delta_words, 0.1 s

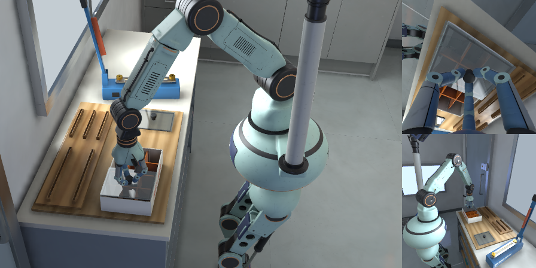R -154 1075 1069, 1 100 0, -100 1 6, 17, tips 0 -16 146, 15 9 146, -14 8 146. Base. Camera 1184, 4 64 77, 100 -7 0

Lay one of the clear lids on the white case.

R down 4 tipaway 0 close 15t500520489i476485483m525487483 B500500500
